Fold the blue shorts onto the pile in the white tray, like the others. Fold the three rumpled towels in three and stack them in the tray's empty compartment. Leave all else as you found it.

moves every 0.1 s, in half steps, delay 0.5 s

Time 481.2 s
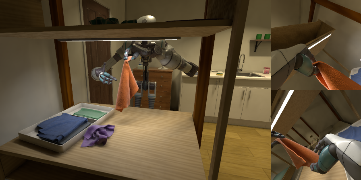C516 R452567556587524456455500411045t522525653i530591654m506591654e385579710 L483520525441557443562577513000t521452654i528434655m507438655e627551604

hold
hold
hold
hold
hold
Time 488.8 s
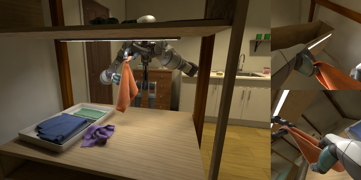C516 R482566540588523458456500410045t522525653i530591654m506591654e408593688 L483520525441557443562577513000t521452654i528434655m507438655e627551604

hold
hold
hold
hold
hold
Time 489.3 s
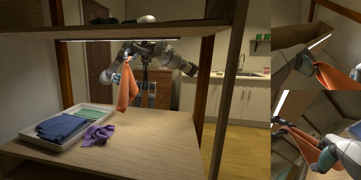C516 R481566540588523458456500410045t522525653i530591654m506591654e408593688 L483520525441557443562577513000t521452654i528434655m507438655e627551604

hold
hold
hold
hold
hold
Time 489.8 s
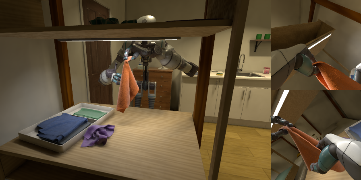C516 R481566540588523458456500410045t522525653i530591654m506591654e408593688 L483520525441557443562577513000t521452654i528434655m507438655e627551604

hold
hold
hold
hold
hold
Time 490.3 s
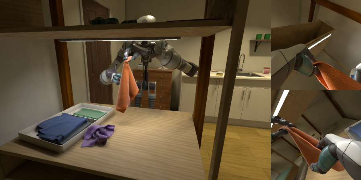C516 R481566540588523458456500410045t522525653i530591654m506591654e408593688 L483520525441557443562577513000t521452654i528434655m507438655e627551604

hold
hold
hold
hold
hold
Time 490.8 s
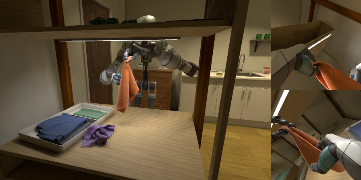C516 R481566540588523458456500410045t522525653i530591654m506591654e408593688 L483520525441557443562577513000t521452654i528434655m507438655e627551604

hold
hold
hold
hold
hold
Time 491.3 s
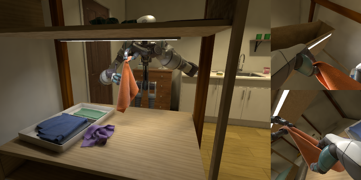C516 R481566540588523458456500410045t522525653i530591654m506591654e408593688 L483520525441557443562577513000t521452654i528434655m507438655e627551604

hold
hold
hold
hold
hold
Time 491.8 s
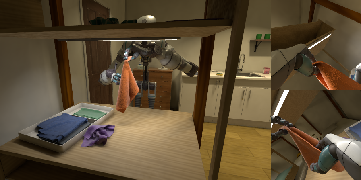C516 R481566540588523458456500410045t522525653i530591654m506591654e408593688 L483520525441557443562577513000t521452654i528434655m507438655e627551604

hold
hold
hold
hold
hold
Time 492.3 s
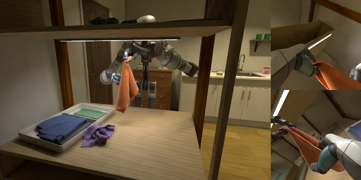C516 R481566540588523458456500410045t522525653i530591654m506591654e408593688 L483520525441557443562577513000t521452654i528434655m507438655e627551604

hold
hold
Rt500503500m500499500
Rt500506500i500497500m500496500
Rt500506500i500496500m500495500
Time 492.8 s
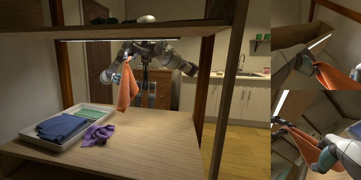C516 R481566540588523458456500410045t522525653i530591654m506591654e408593688 L483520525441557443562577513000t521452654i528434655m507438655e627551604

Rt500505500m500495500
Rt500504500i500496500m500495500
Rt500504500i500496500m500495500
Rt499504500i500496500m500495500
Rt499504500i500496500m500495500
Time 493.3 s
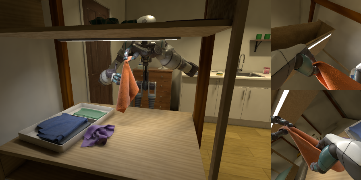C516 R482566540588523458456500410042t522528653i530590654m506589654e408593688 L483520525441557443562577513000t521452654i528434655m507438655e627551604

Rt500504500i500496500m500495500
Rt500504500i500496500m500495500
Rt500504500i500496500m500495500
Rt500504500i500496500m500495500
Rt500504500i500496500m500495500
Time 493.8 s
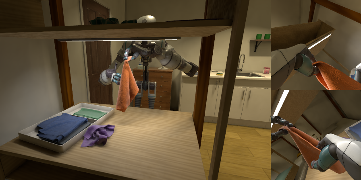C516 R482566540588523458456500410027t522535653i530584654m506581654e408593688 L483520525441557443562577513000t521452654i528434655m507438655e627551604

Rt500504500i500496500m500495500
Rt500504500i500496500m500495500
Rt500505500i500496500m500495500
Rt500505500i500496500m500495500
Rt500505500i500496500m500495500
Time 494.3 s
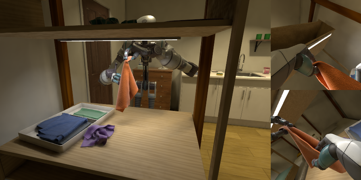C516 R482566540588523458456500410013t522542653i530577654m506572655e408593688 L483520525441557443562577513000t521452654i528434655m507438655e627551604

Rt500505500i500495500m500495500
Rt500507499i500494500
Rt500503499i500493500
Ri500492499
Rt500509498i500493498m501495498
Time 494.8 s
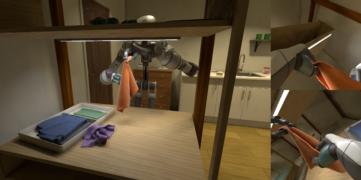C516 R481566540588523458456500410001t522547654i530572655m506566655e408593688 L483520525441557443562577513000t521452654i528434655m507438655e627551604

Rt501522493i499488495m501492496
Rt503534487i499481491m501489494
Rt504539483i498476489m501486492
hold
hold
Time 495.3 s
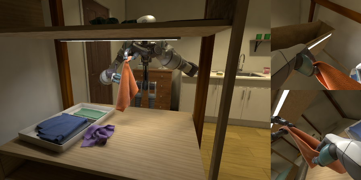C516 R481566540588523458456500410000t522545655i530566656m505563656e408593688 L483520525441557443562577513000t521452654i528434655m507438655e627551604

hold
hold
hold
hold
hold
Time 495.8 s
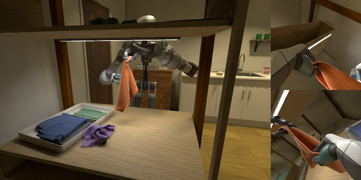C516 R481566540588523458456500410000t524549654i533566655m504559654e408593688 L483520525441557443562577513000t521452654i528434655m507438655e627551604

hold
hold
hold
hold
hold
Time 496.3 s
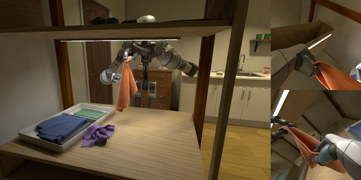C516 R482566540588523458456500410000t524549654i534566655m504559654e408593688 L483520525441557443562577513000t521452654i528434655m507438655e627551604

Re523518501
Re548536502
Re562544503
Re568542500
Re572540499
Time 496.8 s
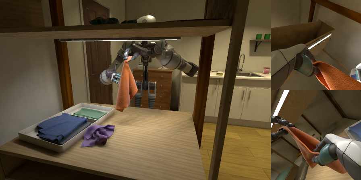C516 R482566540588523458456500410000t524549654i534566655m504559654e408593688 L483520525441557443562577513000t521452654i528434655m507438655e627551604

Re575538499
Re578536496
Re579532495
Re582528492
Re583524489
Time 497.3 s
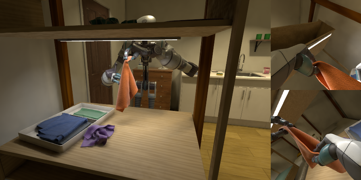C516 R481566540588523458457501410000t524549654i534566655m504559654e420601688 L483520525441557443562577513000t521452654i528434655m507438655e627551604

R500502500e568518492
Re538510495
hold
hold
hold
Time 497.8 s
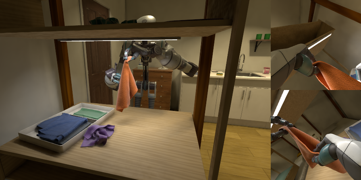C516 R481566540588522458457501410000t524549654i534566655m504559654e444611687 L483520525441557443562577513000t521452654i528434655m507438655e627551604

hold
hold
hold
hold
hold
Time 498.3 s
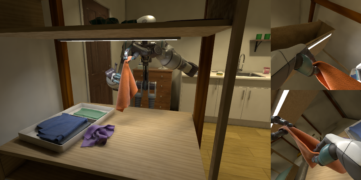C516 R481566540588523458456501410000t524549654i534566655m504559654e449612686 L483520525441557443562577513000t521452654i528434655m507438655e627551604

hold
R481488506504496510500e446482495 L497500506506490495500
R464476511508492520500e394460489 L495500510512480489500
R448466515507492526500e389450483 L491498514512476486500
R448472515510492526500 L492500512513474485500
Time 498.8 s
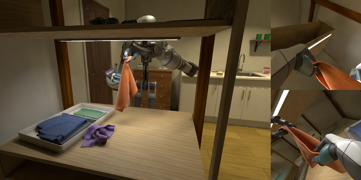C516 R481566540588523458456501410000t524549654i534566655m504559654e449612686 L483520525441557443562577513000t521452654i528434655m507438655e627551604

R454472515510490526500 L497500511515474486500
R460468512510490526500 L498496510515474486500
R458470514510490526500 L498500510513476485500
R456470514510492526500 L494500511513476485500
R453470514510492526500 L493498510513474485500
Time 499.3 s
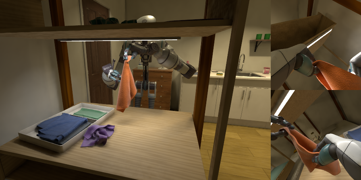C516 R474562542585537463460499408000t524549654i534566655m504559654e433606684 L483521526453565440565571526000t521452654i528434655m507438655e622555603

R457470512509492527500i495477489 L493498510515476486500
R464468508506494527500 L494500508515484489500
R474464505503496530500 L497502506514490492500
R480462502502496531500 L500502503513496496500
R482462501500498533500 L500502503514498498500
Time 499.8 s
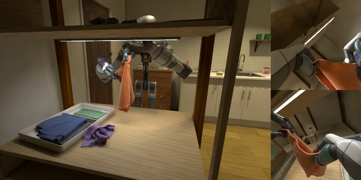C516 R461555547576560475469499405000t524550654i534566655m504559654e413591677 L483521529478578442564557552000t521452654i528434655m507438655e608553598

R479464501499498531500m503491495 L498502504514498498500
R479464501499498531500 L496502504513498496500
R477464502499498531500 L496502504513498496500
R480464502499500531500 L497504503514498498500
R480464502500500533500 L499502501513498499500
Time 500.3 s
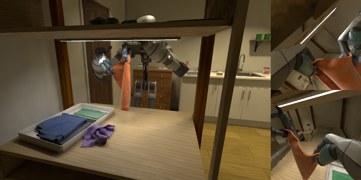C516 R453547548560577479473495404000t522550654i530567656m504559654e404580672 L483522531487585450562547563000t521452654i528434655m507438655e602550595

R482464501500498533500 L499502501513500499500
R482464501500498533500 L497502503514500498500
R480466502500498530500 L497502503514498498500
R480466502500500530500 L497504503514498498500
R479466501499500531500 L497504503514498498500
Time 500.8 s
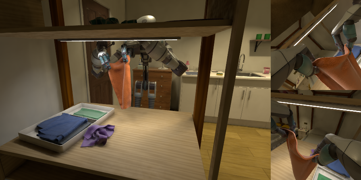C516 R447539548536591479476487404000t523550654i530567656m507560655e397567667 L482523532490591460562537569000t521452654i528434655m507438655e598547593

R482464501499498531500 L497504503513498496500
R483468502500498530500 L497502503511498498500
R487480501499500520500
L500500500503500500500
R500500500
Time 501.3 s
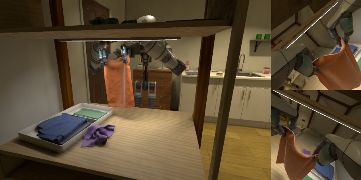C516 R439529549507598479482480404000t523550654i530567656m508560655e392553661 L481524533492596473562526574000t521452654i528434655m507438655e593545591

hold
L500498500
hold
hold
hold
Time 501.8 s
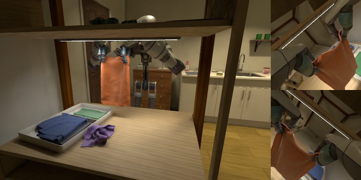C516 R436525549493597479486478404000t523550654i530567656m508560654e390547659 L481525534493597478562521576000t521452654i528434655m507438655e591544591

hold
hold
hold
hold
hold
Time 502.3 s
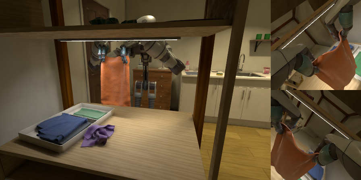C516 R436525549493597478486478404000t523550654i530567656m508560654e390547659 L481525534493597478562521576000t521452654i528434655m507438655e591544591

hold
hold
hold
hold
hold
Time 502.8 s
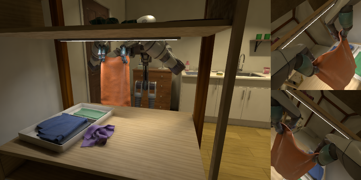C516 R436525549493597478486478404000t523550654i530567656m508560654e390547659 L481525534493597478562521576000t521452654i528434655m507438655e591544591

hold
hold
hold
hold
hold
